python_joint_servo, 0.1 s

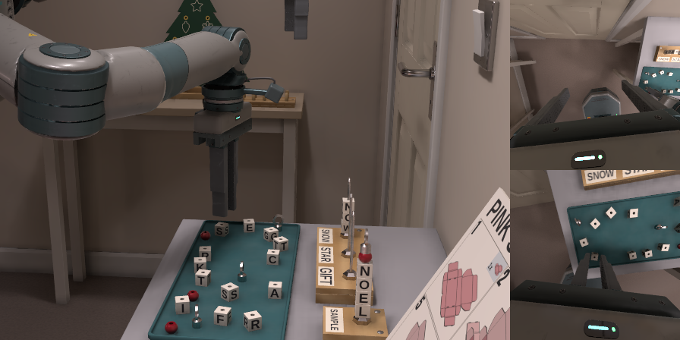R joints 71 55 -76 116 -101 93 -94, 535 -305 56, 0 0 -100, -45 -89 0, 24. L joints 109 7 -94 63 108 -97 57, 691 -3 314, 0 0 -100, 0 -100 0, 128. Torso joints 651. Camera 485 -1440 468, 8 95 -29, 100 -9 0
right.servo_j([1.245, 0.965, -1.332, 2.019, -1.757, 1.625, -1.643])
right.gripper.move(0.024)
left.servo_j([1.904, 0.121, -1.640, 1.102, 1.877, -1.694, 0.990])
left.gripper.move(0.128)
torso.move(0.651)

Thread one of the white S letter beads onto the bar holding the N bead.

right.servo_j([1.239, 0.964, -1.334, 2.018, -1.763, 1.619, -1.644])
